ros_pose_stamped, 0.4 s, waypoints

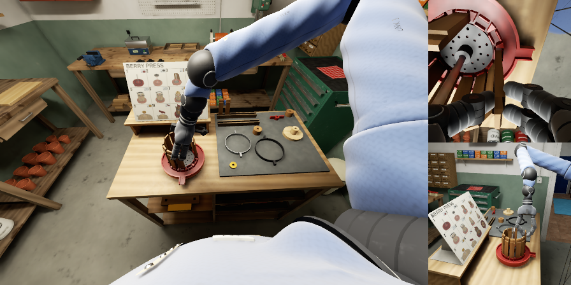R 514 72 1045, 0 37 -93, -100 8 3, 7, tips 0 -15 176, 15 14 178, -15 15 178. Base. Head -10 50. Camera 132 -18 1540, 63 -11 -77, -18 -98 0
pose: {position: {x: 0.5139, y: 0.0716, z: 1.0448}, orientation: {x: -0.663, y: 0.724, z: 0.140, w: 0.128}}
gripper: {position: 0.0070}
thumb: {thumb_x: 0.0000, thumb_y: -0.0152, thumb_z: 0.1762}
index: {index_x: 0.0152, index_y: 0.0138, index_z: 0.1779}
middle: {middle_x: -0.0152, middle_y: 0.0150, middle_z: 0.1777}
base: {forward: 0.0000, left: 0.0000, turn_left: 0.000}
head: {pan: -0.182, tilt: 0.870}

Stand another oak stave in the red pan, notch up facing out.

pose: {position: {x: 0.5131, y: 0.0701, z: 1.0399}, orientation: {x: -0.656, y: 0.729, z: 0.146, w: 0.130}}
gripper: {position: 0.0000}
thumb: {thumb_x: 0.0000, thumb_y: -0.0041, thumb_z: 0.1718}
index: {index_x: 0.0152, index_y: 0.0059, index_z: 0.1746}
middle: {middle_x: -0.0152, middle_y: 0.0068, middle_z: 0.1749}
base: {forward: 0.0003, left: 0.0006, turn_left: 0.000}
head: {pan: -0.170, tilt: 0.868}
